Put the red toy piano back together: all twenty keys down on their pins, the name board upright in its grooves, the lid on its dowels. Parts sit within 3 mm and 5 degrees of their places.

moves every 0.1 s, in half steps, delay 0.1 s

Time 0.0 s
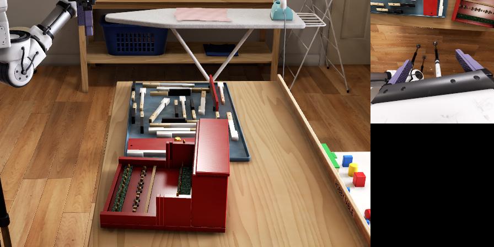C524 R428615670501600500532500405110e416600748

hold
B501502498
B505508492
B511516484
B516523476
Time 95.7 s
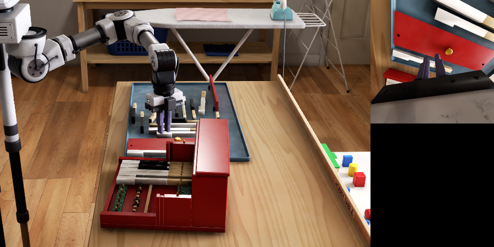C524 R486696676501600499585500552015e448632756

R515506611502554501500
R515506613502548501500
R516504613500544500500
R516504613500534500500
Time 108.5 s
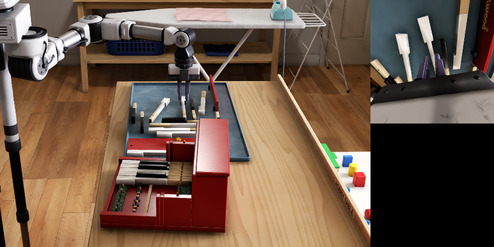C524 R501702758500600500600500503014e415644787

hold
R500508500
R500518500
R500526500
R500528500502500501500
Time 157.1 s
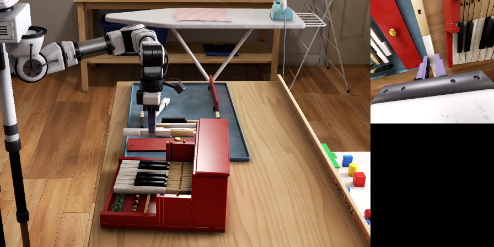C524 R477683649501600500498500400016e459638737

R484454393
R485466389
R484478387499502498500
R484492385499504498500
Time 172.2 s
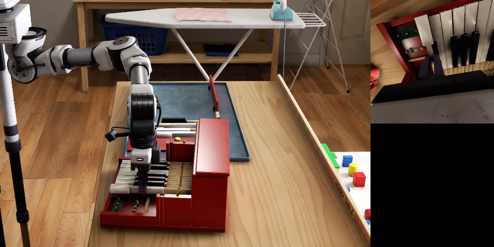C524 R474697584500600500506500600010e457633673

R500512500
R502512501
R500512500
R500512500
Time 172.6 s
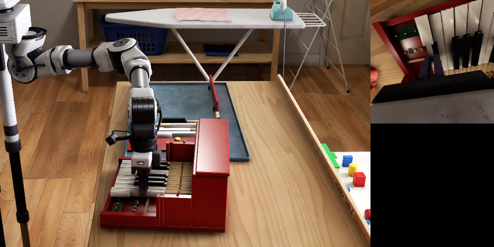C524 R475700584500600500506500600010e457634673

R500512500
R500512500
R500512500
R500510500
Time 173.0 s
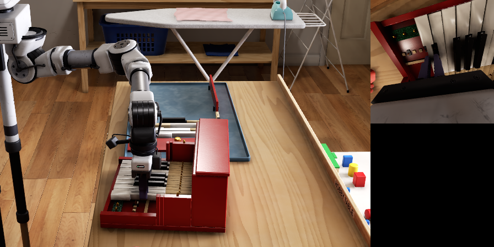C524 R475702584500600500506500600010e458635673

hold
hold
hold
R500500500500498500510
R500500500500498500508
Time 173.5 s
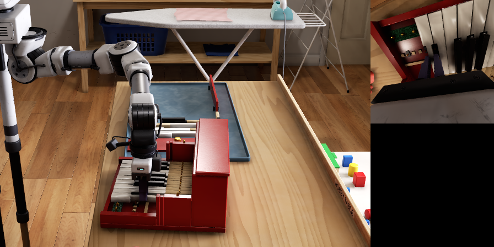C524 R475704584501600500506500600010e458635673

hold
hold
hold
hold
R499494502
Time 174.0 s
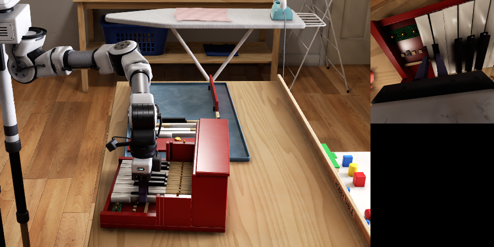C524 R475704584501600500506500600020e458635673

R499482502
R500466508
R501456523
R502462551500502500497
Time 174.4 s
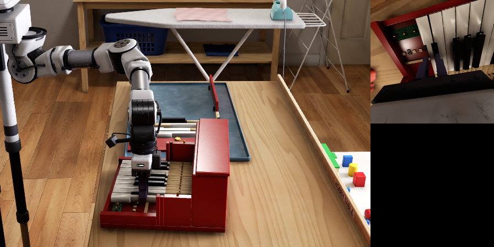C524 R474700585501600500506500600018e458634674

R503476582
R501490602500500500500
R502498613
R501504615
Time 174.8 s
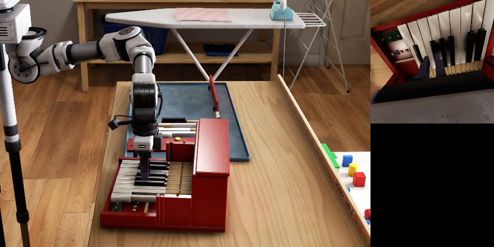C524 R475694600501600500506500600015e461628690

R505504616
R510506615
R516506615
R523504613500492500500
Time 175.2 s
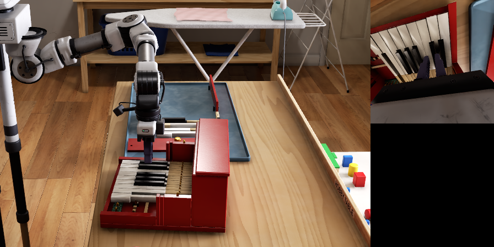C524 R476695624501600500506500600015e461624713

R532504612500476500500
R539504609501458502500
R545504607501442502500
R553504601500432500500
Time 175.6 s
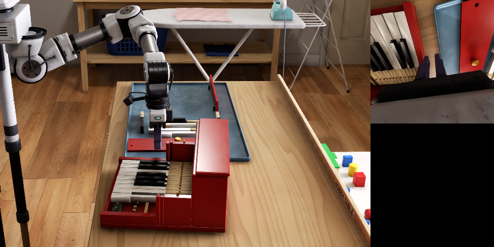C524 R482696648501600500490500599015e456622734

R558504594500426500500e479520563
R559504588502422501500e484530556
R559506582502422501500e484516541
R562504579500422500500e483500528
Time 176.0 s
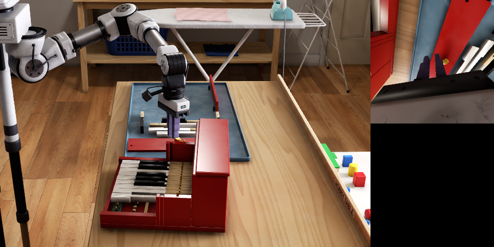C524 R494697668500600500441500581015e451625747

R566502580500422500500e487500521
R572502582500424500500
R576504583500428500500
R577504585500438500500
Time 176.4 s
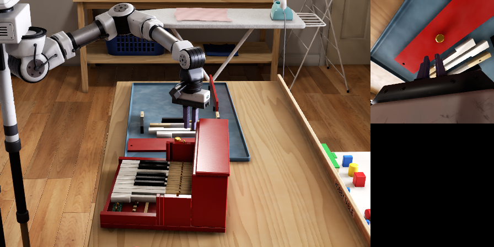C524 R508698685500600500407500536015e448625752

R576504587502452501500
R572506582502470501500
R563510571501486498500
R549514554
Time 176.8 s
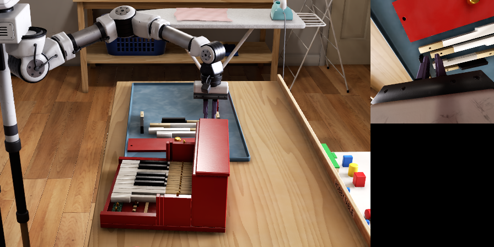C524 R524698703499600500400499500015e449628752

R532516534
R516512517
R507506506
hold
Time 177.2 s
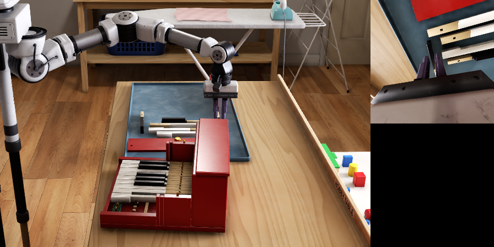C524 R532701711500600500400500499015e451632751

hold
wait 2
R499506502
R499512502
R499518502
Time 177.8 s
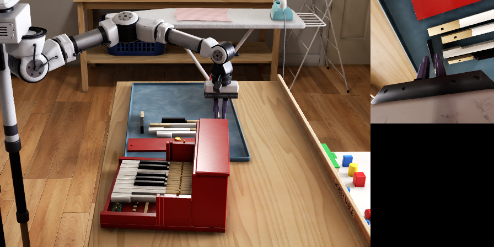C524 R532702711501600500400501499015e451632752

R499520502
R499516502
R500512500
hold
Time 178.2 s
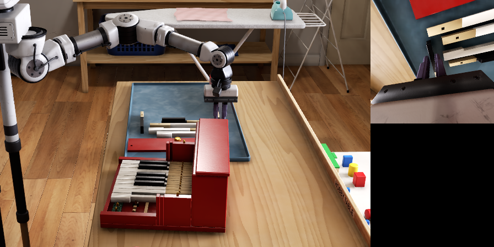C524 R532705712500600500400500499015e451634752

hold
R500500500501500498492
hold
hold
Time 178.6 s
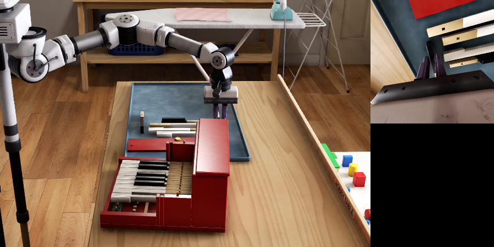C524 R532706712501600500400501499015e451634752

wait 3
R500500500500500500496
hold
hold
R500486500
R499470498
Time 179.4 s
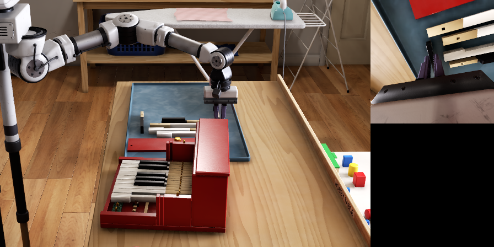C524 R532706712501600500400501499010e451634752

R489446486
R477428470
R461424449
R448434430
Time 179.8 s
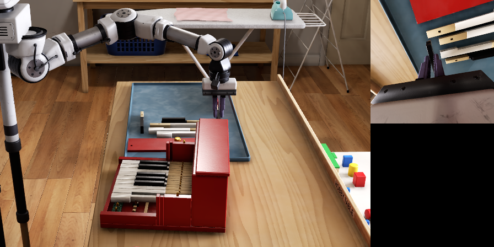C524 R530696709502600500400502499010e450628752

R438444419
R435450416499500502500e497484495
R435452416e502496494
R435454416e509506490
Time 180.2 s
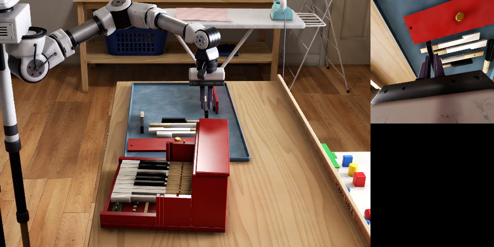C524 R517683693502600501400502499010e447620751

R436454414e510496480
R436456412499502502500
R437462410499510502500
R436468406499520502500
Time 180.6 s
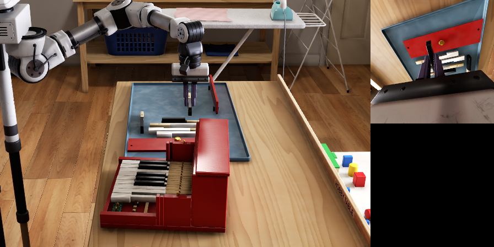C524 R504674675501600500400501499010e448619748

R437476404500536500500
R439482403500550500500
R440492401500562500500
R442500399500568500500
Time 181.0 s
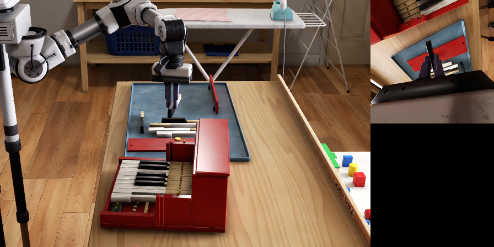C524 R490668655501600500403501523010e452615737

R444510400500574500500
R448518399500578500500e531528424
R450526400500578500500
R454534401500576500500
